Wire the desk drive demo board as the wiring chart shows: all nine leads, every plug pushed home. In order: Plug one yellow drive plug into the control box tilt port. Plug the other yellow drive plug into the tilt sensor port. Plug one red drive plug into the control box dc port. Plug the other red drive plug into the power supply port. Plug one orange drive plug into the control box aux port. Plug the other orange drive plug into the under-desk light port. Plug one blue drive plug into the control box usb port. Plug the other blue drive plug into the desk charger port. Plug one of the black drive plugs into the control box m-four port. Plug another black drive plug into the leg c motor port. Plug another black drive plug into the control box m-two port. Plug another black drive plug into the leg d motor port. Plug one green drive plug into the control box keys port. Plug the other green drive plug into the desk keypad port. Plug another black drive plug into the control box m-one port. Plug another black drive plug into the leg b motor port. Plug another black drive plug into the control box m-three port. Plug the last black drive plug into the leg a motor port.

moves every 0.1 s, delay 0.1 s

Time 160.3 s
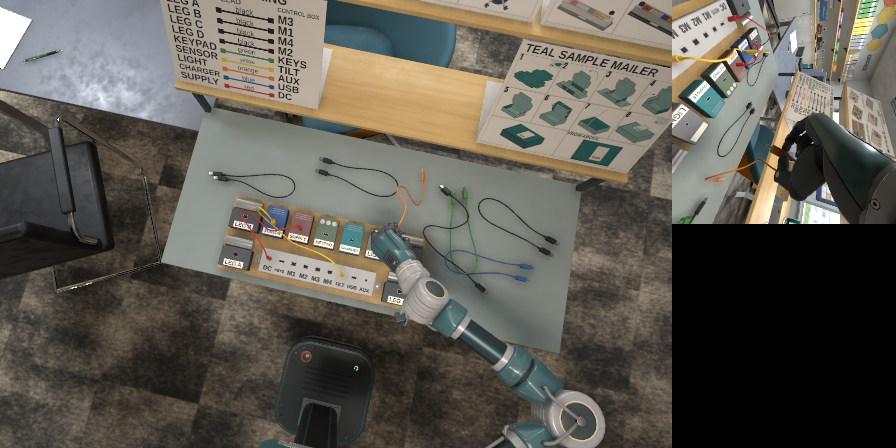C581 R527757281529569566409500541001t517535606i518556608m506546562r490544556l478542551e598713190

R485521470510493496500t502517490i504483487
R485519476508494497500t501515492i503485489r500500499l500500499e499532477
R488519481507495498500t501510495i502488492e492547471
R492518486505496498500i502489492e487554466
R495518488504497498500l501500501e483551466
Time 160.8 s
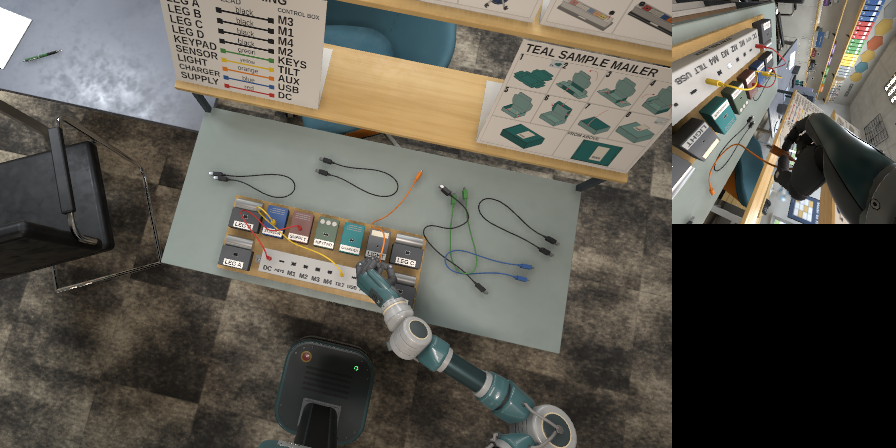C581 R519767267524554580404499528000t517536606i519556608m506546562r490544555l478542550e597738175

R495518489504497499500e481544466
R494518489504497499500e481537467
R494520489504497499500e480532468
R495534490505497499500e476533463
R496549491506496498500e473531461
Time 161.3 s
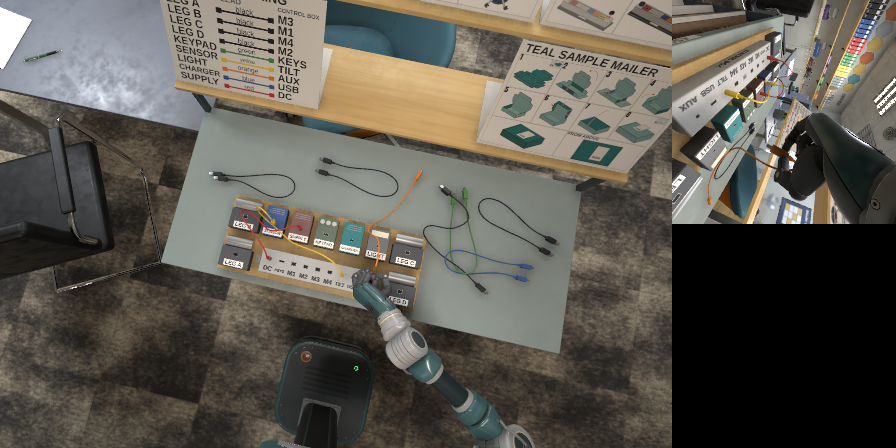C581 R517775262520549585403500523001t517535606i519556608m506546562r490544555l478542551e587760159

R497551493t501511494i503487491e475525468
R498542497502499499500t501510495i503489492e479518479
R499525499
hold
hold
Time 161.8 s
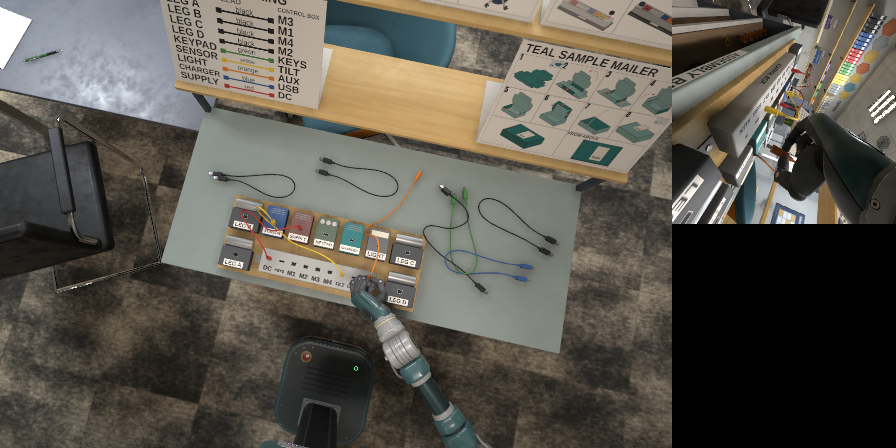C581 R516797260517543589402500519001t517535606i518556608m506546562r490544555l478542551e576771145

hold
hold
hold
R498499500
R498499501
hold
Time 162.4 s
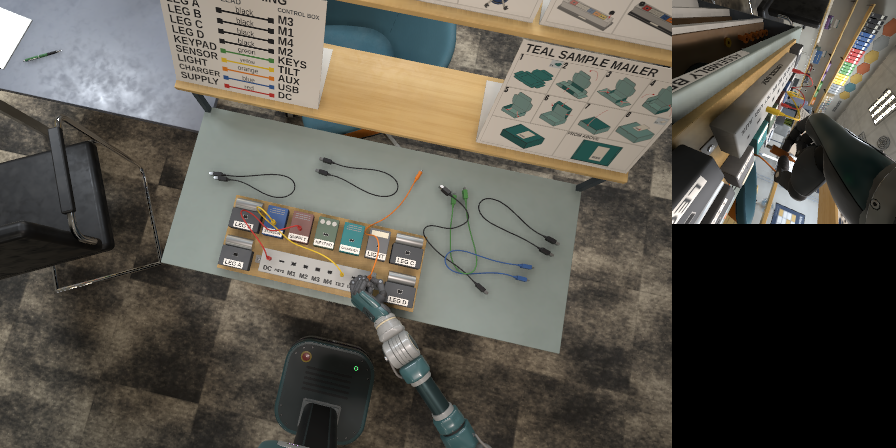C581 R516798260517543589402500519001t517535606i519556608m506546562r490544555l478542551e576772145

hold
hold
R498506499502500500500
R498512499504500499500
R497515499504500498500e487508491
R497514499504500498500e487508491
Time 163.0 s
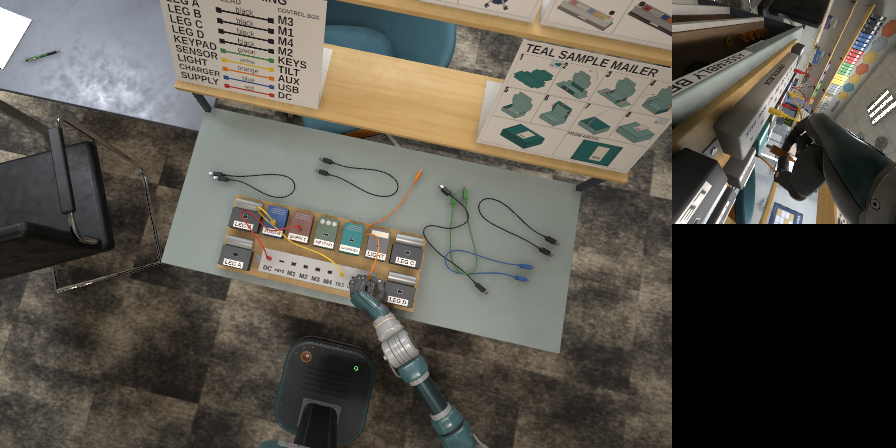C581 R516800260517540590402500519001t517535606i519556608m506546562r490544555l478542551e574773145

R498512499e491506494
R499509499
R499507499
R499507499
hold
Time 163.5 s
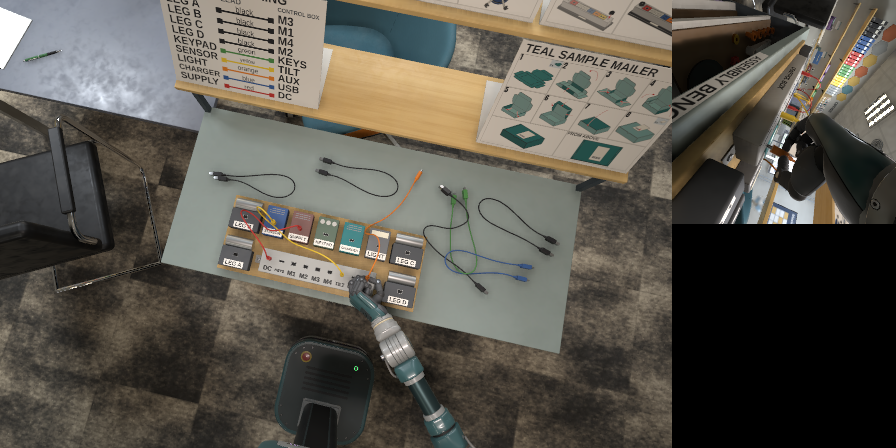C581 R515805260518537591402501519001t517535606i519557608m506546562r490544555l478542551e570776142

Rt502513494i503486491m500500501
Rt502515492i503484489r500500501
Rt503517490i504482487
R499502498501500499500t503521487i505480483
R498503497506500498500t504523485i505478481
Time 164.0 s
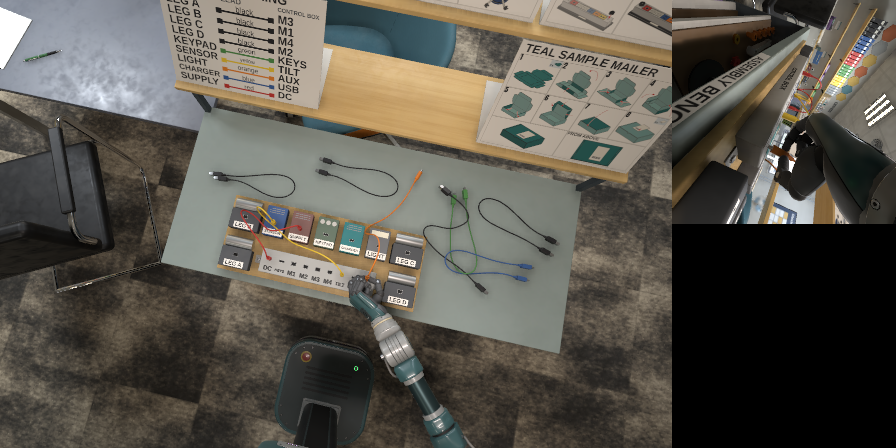C581 R515806260517537591402501519000t517536606i519556608m506546563r490544556l478542551e569776142

R498503495511500497500i505478482
R499503493514500497500
R499503494514500497500t504522486
R499504496509500498500
R499504498504501499500
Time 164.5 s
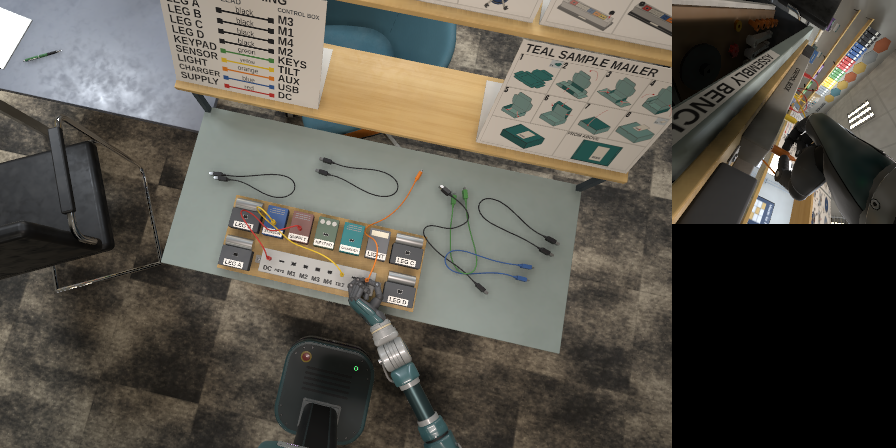C581 R515806259518518597402501518000t517537606i519557608m506546563r490544556l478542551e565778136

R500505498
R501506498
R501506499
R501507499e507497503
R502508499e507496503
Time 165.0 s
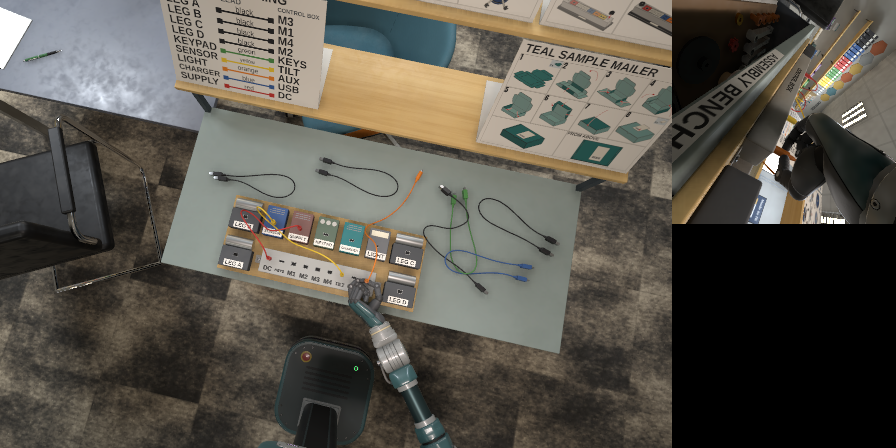C581 R515806258519514597402501519000t517537605i519557608m506546563r490544556l478542551e563778135

R503509499e506497502
R502510499e504498502
R502511499e504498502
R502512499e504498502
R502511499e504499502
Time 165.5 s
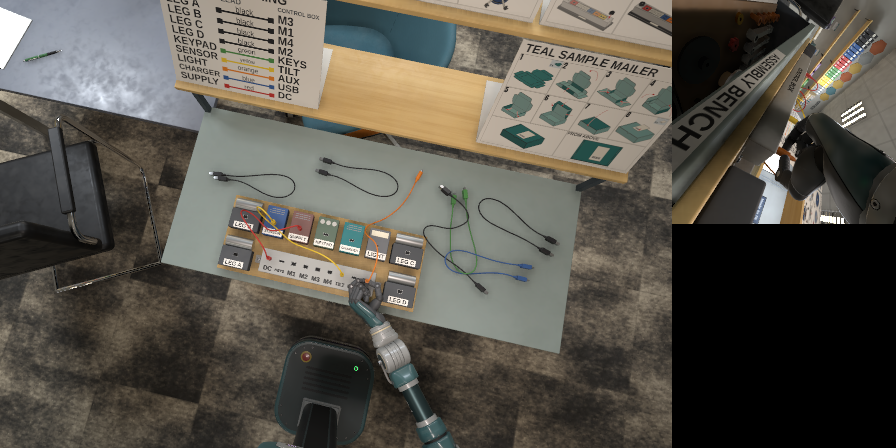C581 R515807258519514597402500519000t516537605i518557608m506546563r490544556l478542551e565777137

R502510498e504498501
R502511498t505522485i506478483e504498501
Re503498501
hold
hold
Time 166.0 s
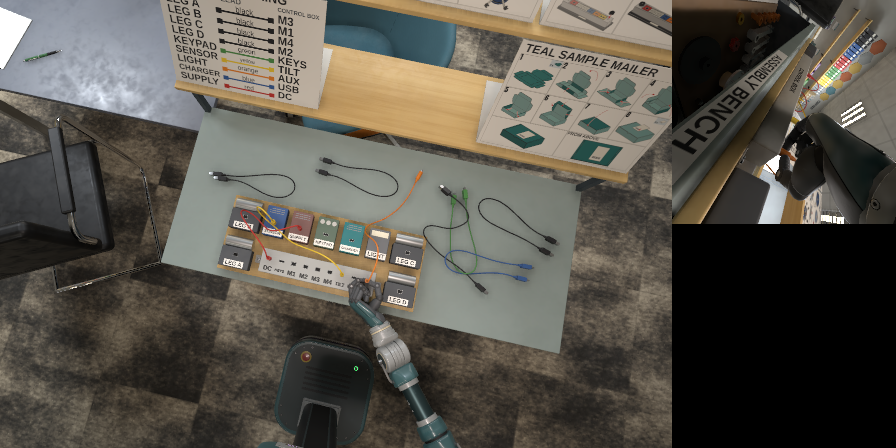C581 R516808258519514597402500520000t516537606i518557608m506546563r490544556l478542551e565777137

hold
R500505499499500499500t503512493i503487492
R499500499500500500500t500499500i500499500
R499498499i500501500
R499498499t500498500i500501500
R498498495t500498500i500501500
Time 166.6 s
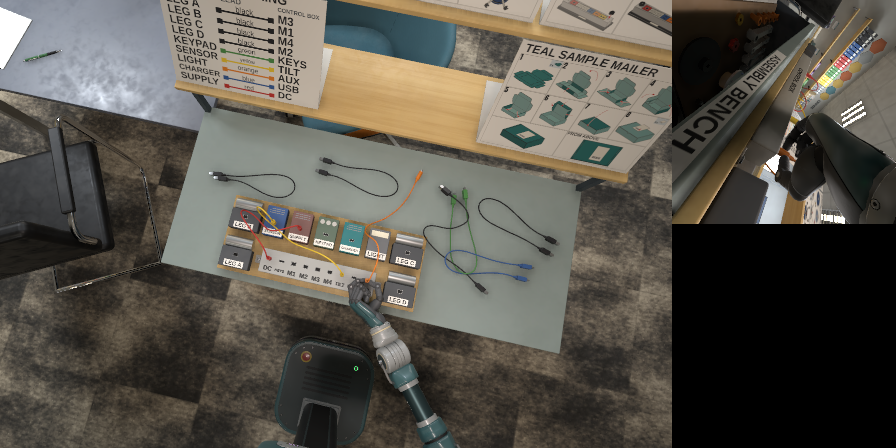C581 R516807258519514597402499520001t516536606i518559609m506546563r490544556l478542551e565777136

R497497490500500500500t500497500i500502499
R496495484498500501500t500493501i499507499m500499504r500498503l500499503
R494493480494500501500t501494501i499506499m500498507r500499504
R493489477488500502500t501496500m500498507r500498506l501498506
R493484476483500503500m500500506r500500504l500499503
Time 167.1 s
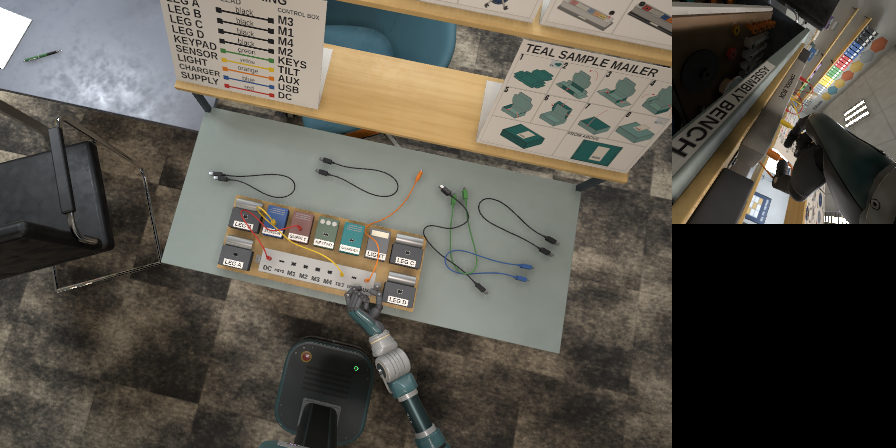C581 R515806252519518596402499520010t516530606i517565608m506544567r490542559l478541553e563777130

R494477479479500504500m500500504r500500502l500500503
R497471484478500504500m500500503r500500502l500500502e471508491
R501463492484499502500e488507506
R506459502492497499500r500500502e508504519
R514464512495489493500r500499501l501500501
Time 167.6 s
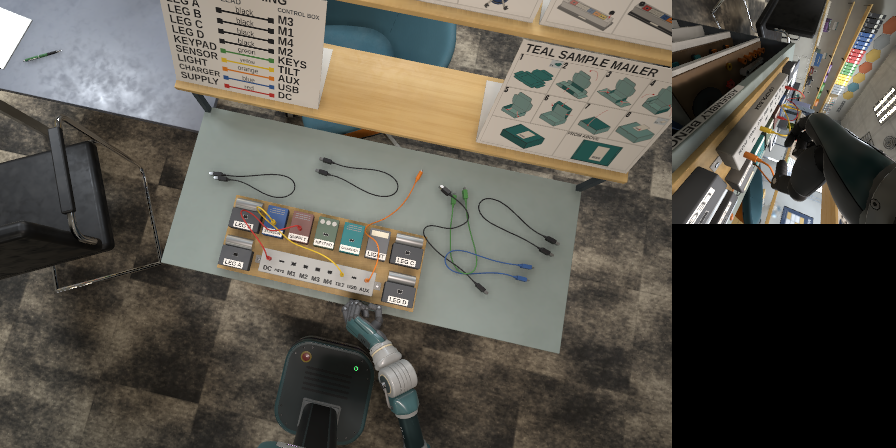C581 R513791243516550585402501518011t517528606i517566608m506543574r490541564l478540558e549780121

R522474518493480487500r500499501
R527484520493475482500r500499501
R526491519494474481500l500499501
R523495517496474481500
R521497516498474481500
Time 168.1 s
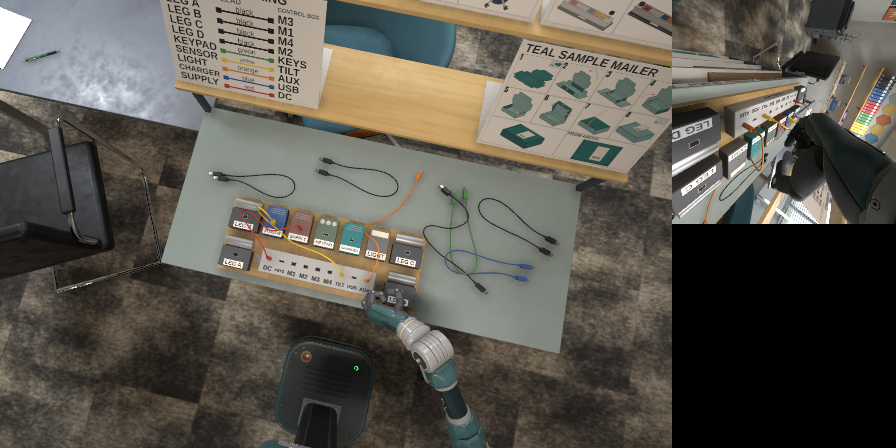C581 R523782250501556583404524485011t517528606i517566608m506543574r490540566l479539559e575772146

R520498515501474480500
R521499515503474481500
R522500515505474481500
R522500515507475482500
R523500516509475482500
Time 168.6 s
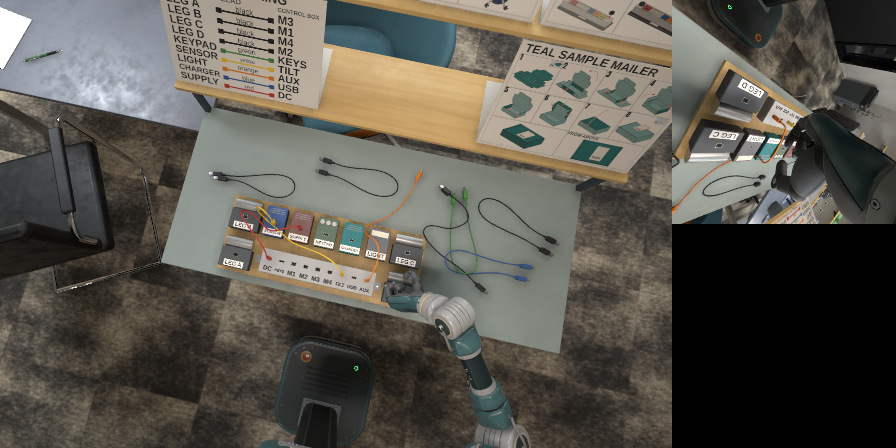C581 R536781259481557580439557445011t517528606i517566608m506543574r490540566l478539560e587760163

R525500517510475483500
R526500519511477485500
R525500518510480489500
R516500511506488493500
hold
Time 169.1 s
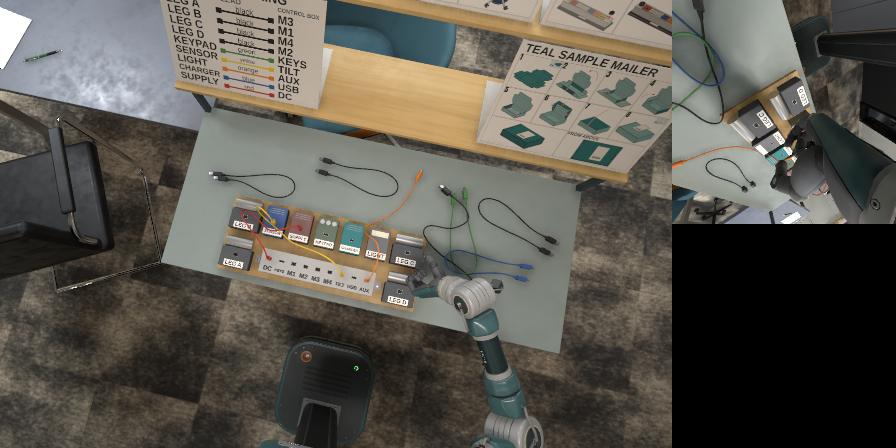C581 R548781268462550578480578440011t517528606i517566608m506543574r490540566l478539560e590753170

hold
hold
hold
hold
B502503500
B509511500
